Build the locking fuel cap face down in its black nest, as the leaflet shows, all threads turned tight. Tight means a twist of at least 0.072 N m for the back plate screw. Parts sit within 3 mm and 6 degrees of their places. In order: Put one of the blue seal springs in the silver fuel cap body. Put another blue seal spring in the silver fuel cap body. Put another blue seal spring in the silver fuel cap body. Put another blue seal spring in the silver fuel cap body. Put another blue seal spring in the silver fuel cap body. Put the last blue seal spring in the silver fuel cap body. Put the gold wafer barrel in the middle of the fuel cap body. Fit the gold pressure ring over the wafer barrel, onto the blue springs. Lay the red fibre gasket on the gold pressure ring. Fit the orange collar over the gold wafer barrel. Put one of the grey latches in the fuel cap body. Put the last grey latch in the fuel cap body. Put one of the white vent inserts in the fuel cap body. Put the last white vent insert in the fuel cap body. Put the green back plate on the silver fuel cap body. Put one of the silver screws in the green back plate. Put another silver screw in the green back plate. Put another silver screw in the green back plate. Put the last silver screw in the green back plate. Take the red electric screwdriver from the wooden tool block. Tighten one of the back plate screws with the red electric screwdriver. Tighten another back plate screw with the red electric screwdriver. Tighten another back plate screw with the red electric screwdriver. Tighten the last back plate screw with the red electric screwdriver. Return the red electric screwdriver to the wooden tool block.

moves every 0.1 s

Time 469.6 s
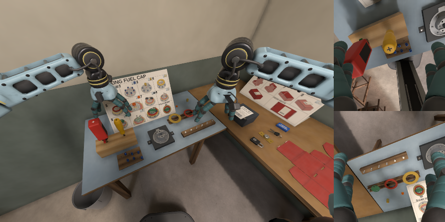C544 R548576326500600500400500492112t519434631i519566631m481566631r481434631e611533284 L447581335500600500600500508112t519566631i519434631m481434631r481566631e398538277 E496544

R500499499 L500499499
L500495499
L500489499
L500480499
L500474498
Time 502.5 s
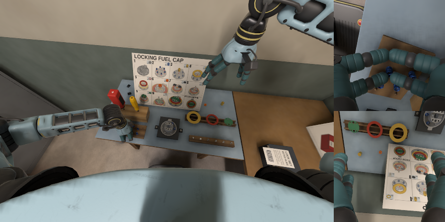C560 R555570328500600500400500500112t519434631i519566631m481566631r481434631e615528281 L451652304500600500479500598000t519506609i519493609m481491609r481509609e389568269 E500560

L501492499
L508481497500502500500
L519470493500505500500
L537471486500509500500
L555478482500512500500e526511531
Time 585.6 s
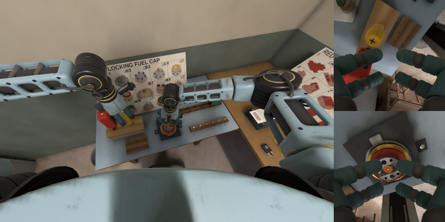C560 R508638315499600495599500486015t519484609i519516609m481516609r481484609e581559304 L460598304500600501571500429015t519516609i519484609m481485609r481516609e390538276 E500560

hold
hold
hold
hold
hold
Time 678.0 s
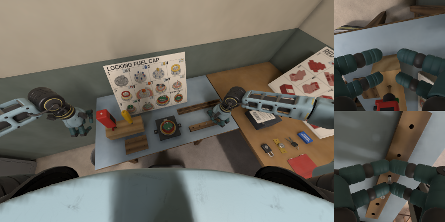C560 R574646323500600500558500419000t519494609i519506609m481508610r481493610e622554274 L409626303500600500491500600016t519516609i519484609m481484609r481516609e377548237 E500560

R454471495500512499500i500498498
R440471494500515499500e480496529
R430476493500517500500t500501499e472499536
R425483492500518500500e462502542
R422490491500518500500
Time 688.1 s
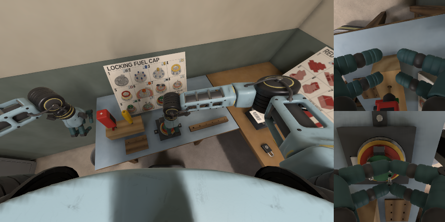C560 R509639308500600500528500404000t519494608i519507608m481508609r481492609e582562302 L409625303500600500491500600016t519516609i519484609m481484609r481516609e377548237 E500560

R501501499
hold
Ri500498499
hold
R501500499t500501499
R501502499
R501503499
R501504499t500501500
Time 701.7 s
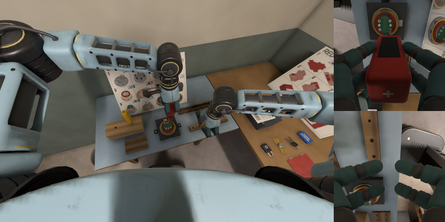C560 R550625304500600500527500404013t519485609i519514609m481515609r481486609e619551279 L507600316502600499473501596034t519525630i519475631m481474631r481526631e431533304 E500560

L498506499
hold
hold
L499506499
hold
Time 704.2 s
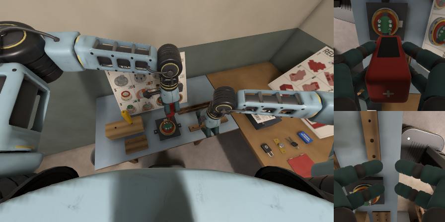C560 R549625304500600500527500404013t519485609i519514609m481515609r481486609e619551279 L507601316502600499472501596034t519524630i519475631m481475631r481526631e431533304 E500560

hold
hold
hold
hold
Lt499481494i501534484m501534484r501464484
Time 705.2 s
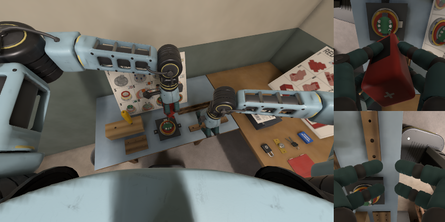C560 R549625303500600500527500404013t519485609i519514609m481515609r481486609e619551278 L507601316502600499472501596017t520517628i519484628m481480629r481523630e431533304 E500560

L499497498500491499500i501521490m501528486r501466484
L499498498500491499500i501521490m501529485r501467484
L499497498i502521490m501529486r501468485
L499497498i502521490m502529486r502468485
L499495499i502521490m502529485r502468485
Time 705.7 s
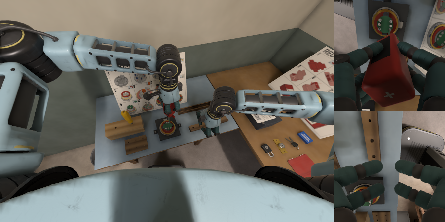C560 R550625303500600500527500404013t519485609i519514609m481515609r481486609e619551278 L507600316502600499464502593017t520518628i519484628m481480629r481523630e431533304 E500560

L499491499i502521490m502529485r502468485
L499488497i502521490m502529485r502468485
L496488490i502521490m502529485r502468484
L492491481i502521490m502529485r502468484
L489495474i502521490m502529485r502468484
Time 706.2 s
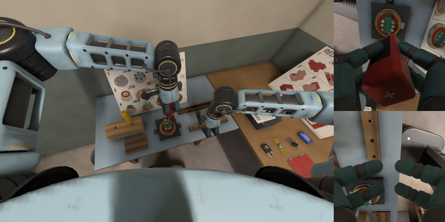C560 R549625303500600500527500404013t519485609i519514609m481515609r481486609e619551278 L506597313503600499464502593017t520518629i519484628m481480629r481523630e429531303 E500560

L488498471i502521490m502529485r502468484
L491500478i502521490m502529485r502468484
Li502521490m502529485r502468484
Li502521490m502529485r502468484
L499499497i502521490m502529485r502468484
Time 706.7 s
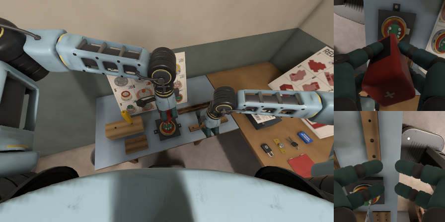C560 R550625303500600500527500404013t519485609i519514609m481515609r481486609e619551278 L503597307503600499464502593017t520518629i519484628m481480629r481523630e426530302 E500560

Li502521490m502529485r502468484
Li502521491m502529485r502468484
Li502520491m502529485r502468484
Li502520491m502529485r502468484
L499500498501500501500i502521490m502529485r502468484e503497500
L498501498i502521490m502529485r502468484e504497500
L498503498502500501500i502520490m502529485r502468484e503497500
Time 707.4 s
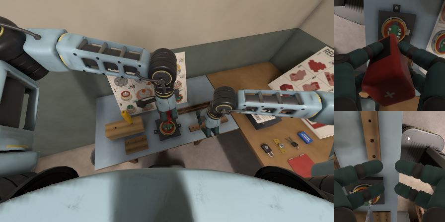C560 R550625303500600500527500404013t519485609i519514609m481515609r481486609e619551278 L503598306502600500464501593017t520518629i519484629m481480629r481523630e427530302 E500560

L498504498i503520490m502529485r502468484
L498506498i503520491m502529485r502468484
L499507499i503520491m502529485r502468484
L499507499i503520491m503529485r503467484
L499505499i503520491m503529485r503467484
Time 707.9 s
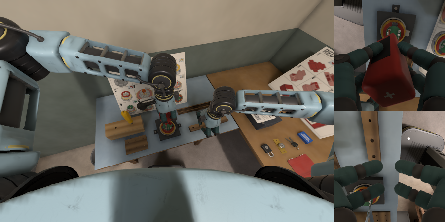C560 R550625303500600500527500404013t519485609i519514609m481515609r481486609e619551278 L503600306501600501464500593017t520518629i519484629m481480629r481523630e427530303 E500560

Lt498490497i503520491m503529485r503467484
L499505499i503520491m503529485r503467484
Li503520491m503529485r503467484
Li503520491m503529485r503467484
Li503520491m503529485r503467483
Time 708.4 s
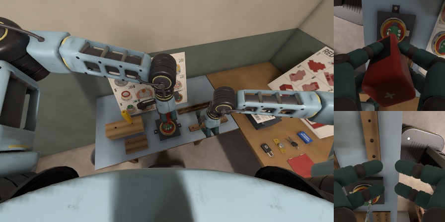C560 R550626304500600500527500404013t519485609i519514609m481515609r481486609e619551279 L503600307501600501464500593017t520518629i519484629m481480629r481523630e427530303 E500560

L499505499i503520491m503529485r503467483
Li503520491m503529485r503467483
L499505499i503520491m503529485r503467483
Li503520491m503529485r503467483
L499506499i503520491m503529485r503467483
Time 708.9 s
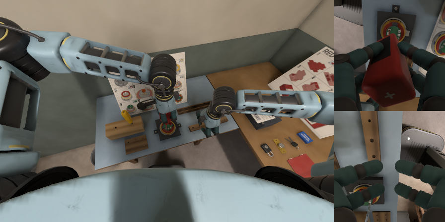C560 R550625304500600500527500404013t519485609i519514609m481515609r481486609e619551279 L503600307501600501464500593017t520518629i519484629m481480629r481523630e427530303 E500560

Li503520491m503529485r503467483
Li503520491m503529485r503467483
Li503520491m503529485r503467483
Li503520491m503529485r503467483
Li503520491m503529485r503467483
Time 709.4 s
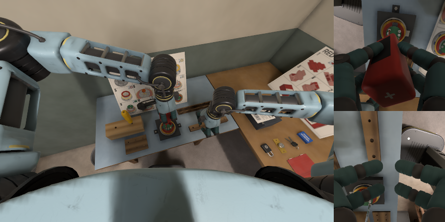C560 R550625304500600500527500404013t519485609i519514609m481515609r481486609e619551279 L503601307501600501464500593017t520518629i519484629m481480629r481523630e427531303 E500560

Li504520491m503529485r503467483
L499505499i504520491m503529485r503467483
Li504519491m503529485r503467483
L499505499i504519491m503529485r503467483
Li504519491m503529485r503467483
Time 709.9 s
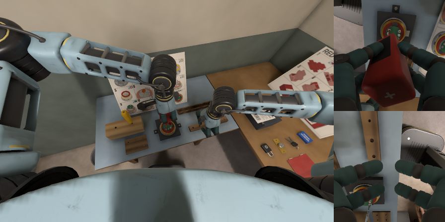C560 R550625304500600500527500404013t519485609i519514609m481515609r481486609e619551279 L503601307501600501464500593017t520518629i519484628m481480629r481523630e427531303 E500560

Li504519492m504529485r503467483
Li504519492m504529485r504467483
Li504519492m504529485r504467483
Li504519492m504529485r504467483
Li504519491m504529484r504467482
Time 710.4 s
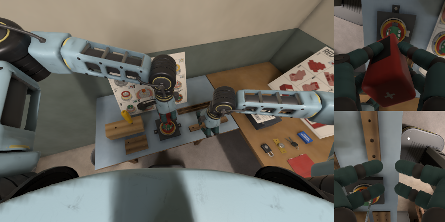C560 R550625304500600500527500404013t519485609i519514609m481515609r481486609e619551279 L503601307501600501464500593017t520518629i519484629m481480629r481523630e427531303 E500560

Li504519491m504529484r504467482
Li504519492m504529485r504467483
Li504519492m504529485r504467483
Li504519492m504529485r504467483
Li504519492m504529485r504467483
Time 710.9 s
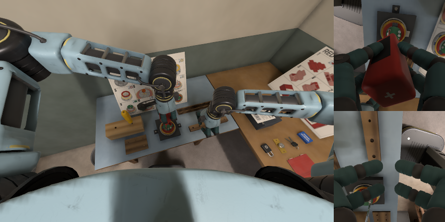C560 R550625304500600500527500404013t519485609i519514609m481515609r481486609e619551279 L503601307501600501464500593017t520518629i519484629m481480629r481523630e427531303 E500560

Li504519492m504529485r504467483
Li504519492m504529485r504466482
Li504519492m504529485r504465481
Li504519492m504529485r504465481
L499503499500501500500i505519492m504529485r504465481
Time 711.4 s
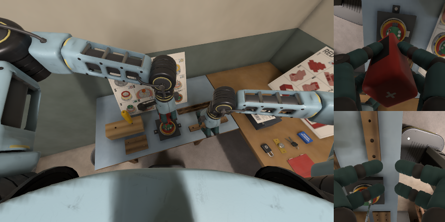C560 R549625304500600500527500404013t519485609i519514609m481515609r481486609e619551279 L503601307501600501462500593017t520517629i519484629m481482629r481521629e427531303 E500560

Lt498489497i505520491m504527486r504467482
Li505520491m504526486r504467482
Li505520491m504526486r504468482
L499501499t497489496i505520491m504526486r504468482
L499500499i505520491m504526486r504468482
L499499499i505520491m505526486r504468482
Li505520491m505526486r504468482
L499499499500499500500i505520491m505526486r504468482
L499499499500494500500i505520491m505526486r505468482
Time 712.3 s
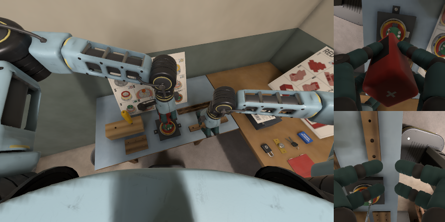C560 R549625303500600500527500404013t519485609i519514609m481515609r481486609e619551278 L503601306501600500462500592017t520517629i519484629m481482629r481521629e427531303 E500560

L499499498500492499500i505520491m505526486r505468482
Li505520491m505526486r505468483
L499498499i505520491m505527486r505469483
L500496499i505520491m505527486r505469483
L500493499i505520491m505527486r505469483
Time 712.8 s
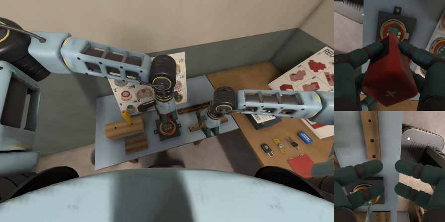C560 R550625303500600500527500404013t519485609i519514609m481515609r481486609e619551278 L503601306501600500455500589018t520518629i519484629m481482629r481521629e427531303 E500560

L500489499i506520491m505527485r505469483
L499488503i506520491m505527485r505469483
L497490511i506520491m505527486r505469484
L495494518i506520491m505527486r505469484
L494498522i506520491m505527486r505469483
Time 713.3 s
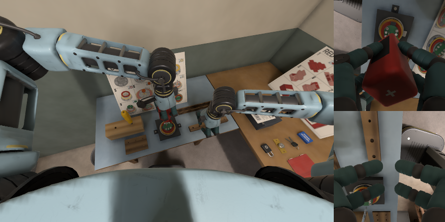C560 R549625303500600500527500404013t519485609i519514609m481515609r481486609e619551278 L502598309501600500455500589018t520518629i519484629m481482629r481520629e426530302 E500560

L495500518i506520491m505527486r505469483
L496500511i506520491m505527486r505469483
L498499505t497488495i506520491m506527486r505469483
Li506520491m506527486r505469483
Li506520491m506527486r505469483
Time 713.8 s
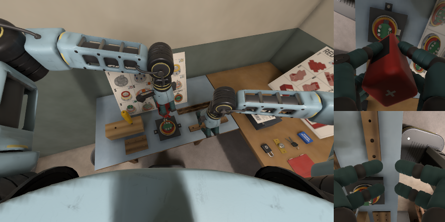C560 R549625303500600500527500404013t519485609i519514609m481515609r481486609e619551278 L501598314501600500455500589018t520518629i519484629m481482629r481520629e426530302 E500560

Li506520491m506527486r505469483
Li506520491m506527486r506469483
L499499499500500501500i506520491m506527486r506469483
L499498499500500503500i506520491m506527486r506469483
L499498499499500503500i506520491m506527486r506469483
Li506520491m506527486r506469483
Li506520491m506527486r506469483
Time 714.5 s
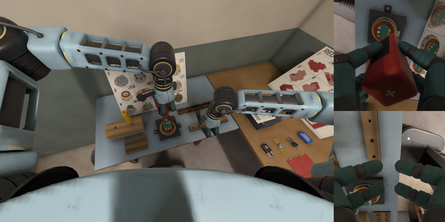C560 R549625303500600500527500404013t519485609i519514609m481515609r481486609e619551278 L501598314499600500455500589018t520518629i519484629m481482629r481520629e427530302 E500560

Li506520491m506527486r506469483
Li506520491m506527486r506469483
Li506520491m506527486r506469483
Li507520491m506527486r506469483
Li507520491m506527486r506469483
L499500498i507520491m506527486r506469483
L499502498i507520491m506527486r506469483
L499504498i507520491m506527486r506469483
L499506499i507520491m506527486r506469483
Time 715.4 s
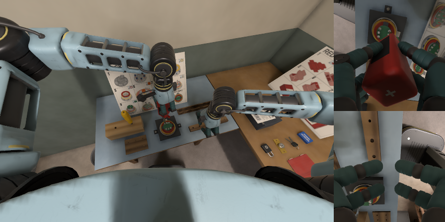C560 R550625303500600500527500404013t519485609i519514609m481515609r481486609e619551278 L501599314498600499455500589018t520518629i519484629m481482629r481520629e427530302 E500560

L499507499i507520491m506527486r506469483
L499506499i507520491m506527486r506469484
L499505499i507520491m506527486r506469484
L499505499500500501500i507520491m506527486r506469484
Li507520491m506526486r506470483
